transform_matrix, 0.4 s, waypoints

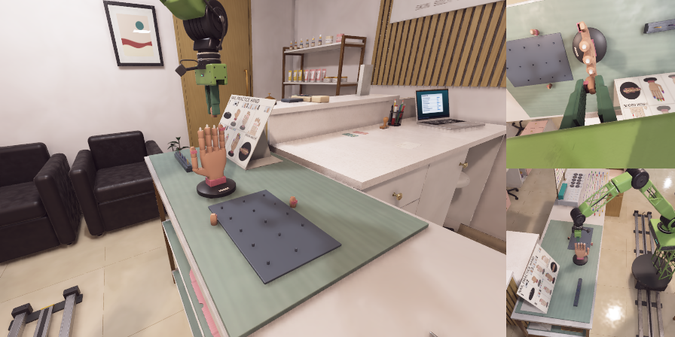R 904 260 258, 0 0 -100, 10 100 0, 17. Base. Camera 525 -340 362, 61 70 -37, 74 -67 -3
matrix: -0.995 0.099 0.003 0.904 0.099 0.995 0.001 0.260 -0.003 0.002 -1.000 0.258; gripper: 0.017
base: 0.000 0.000 0.000

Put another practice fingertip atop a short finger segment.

matrix: -0.995 0.102 0.001 0.901 0.102 0.995 -0.001 0.261 -0.001 -0.001 -1.000 0.256; gripper: 0.000
